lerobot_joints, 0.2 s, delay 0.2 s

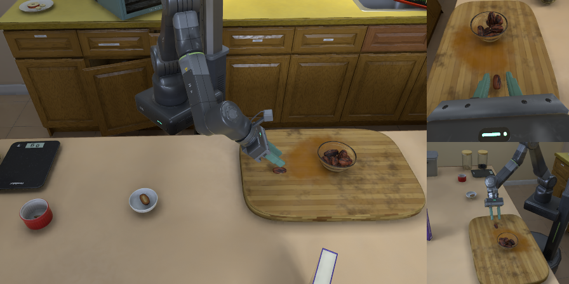R joints -66 45 85 -117 -51 -118, 138 626 93, -53 50 -68, 65 76 5, 34. Torso joints 444. Camera 786 1038 836, -50 -54 -67, -73 69 0
{"j1.pos": -65.9, "j2.pos": 45.3, "j3.pos": 85.4, "j4.pos": -117.5, "j5.pos": -51.2, "j6.pos": -117.6, "grip.pos": 31, "t1.pos": 443.7}

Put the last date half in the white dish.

{"j1.pos": -67.3, "j2.pos": 48.3, "j3.pos": 85.1, "j4.pos": -117.1, "j5.pos": -49.3, "j6.pos": -116.7, "grip.pos": 31, "t1.pos": 443.7}
